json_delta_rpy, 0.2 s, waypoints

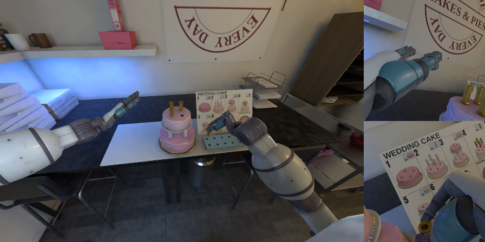R 636 -345 1033, 55 48 -68, 65 -76 -1, 6, tips 21 40 153, 24 78 155, 9 56 78. L 773 16 1098, 5 -87 -48, -87 20 -46, 58, tips 88 -109 107, 46 -181 114, 8 -193 122. Base. Head -18 37. Camera 190 -28 1473, 75 -25 -61, -32 -95 0

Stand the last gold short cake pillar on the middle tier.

{"right": {"position": {"x": 14.6, "y": 18.6, "z": 50.5}, "rotation": {"roll": 0.0, "pitch": 0.2, "yaw": 0.2}, "grip": 0.00, "thumb": {"thumb_x": 1.9, "thumb_y": 12.0, "thumb_z": -3.4}, "index": {"index_x": 1.7, "index_y": -11.9, "index_z": -4.0}, "middle": {"middle_x": 0.0, "middle_y": 0.1, "middle_z": -0.2}}, "left": {"position": {"x": 0.3, "y": 0.4, "z": -0.6}, "grip": 0.48, "thumb": {"thumb_x": 0.5, "thumb_y": 0.4, "thumb_z": -0.3}, "middle": {"middle_x": 0.0, "middle_y": -1.1, "middle_z": -1.6}}, "base": {"forward": 0.1, "left": -0.1, "turn_left": 0.0}, "head": {"pan": 0.1, "tilt": 0.0}}
